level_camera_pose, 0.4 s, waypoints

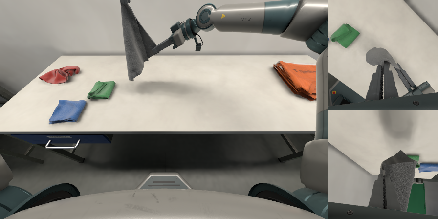R -46 255 580, -79 55 28, -32 1 -95, 3. L -139 65 543, 1 98 19, 64 -15 75, 4. Base. Head 0 52. Camera 1287, 0 79 61, 100 0 0
R489564395421555528468501405003 L465516386501598519564485575004 B500500500 E500500

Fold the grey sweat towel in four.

R496562393426564521473500404000 L465519386501598517584490554000
